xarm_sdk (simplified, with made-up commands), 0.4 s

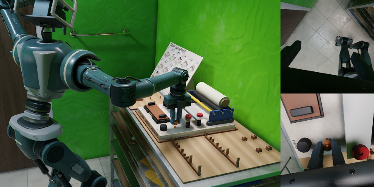R 278 -558 74, 0 0 -100, 89 -46 0, 18. L 356 412 328, 0 0 -100, 0 -100 0, 110. Base. Camera -660 -1153 640, 70 60 -37, 66 -75 3
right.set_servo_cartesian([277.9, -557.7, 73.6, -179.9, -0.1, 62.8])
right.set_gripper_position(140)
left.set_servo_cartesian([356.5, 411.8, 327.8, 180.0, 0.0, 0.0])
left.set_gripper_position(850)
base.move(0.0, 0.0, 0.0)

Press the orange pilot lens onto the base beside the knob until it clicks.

right.set_servo_cartesian([277.6, -557.1, 69.0, -179.9, -0.1, 62.8])
right.set_gripper_position(70)
left.set_servo_cartesian([356.4, 412.0, 327.8, 180.0, 0.0, 0.0])
base.move(0.0, -0.1, 0.0)
